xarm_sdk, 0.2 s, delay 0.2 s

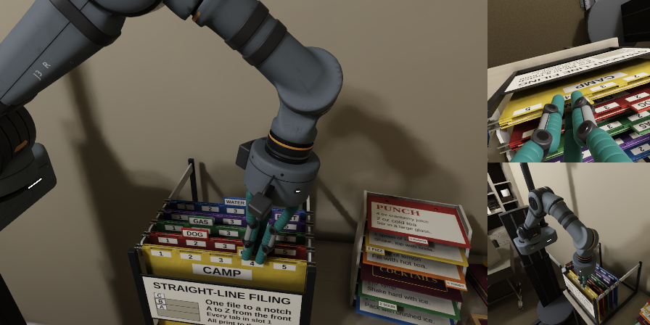R 561 82 277, -23 0 -97, -85 -49 20, 12. Camera 611 -329 674, -14 87 -47, 99 15 -2
arm.set_servo_cartesian([561.3, 82.0, 277.3, 168.4, 6.6, -61.3])
arm.set_gripper_position(78)

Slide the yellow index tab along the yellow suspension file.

arm.set_servo_cartesian([561.5, 82.2, 279.1, 168.6, 6.6, -61.3])
arm.set_gripper_position(0)
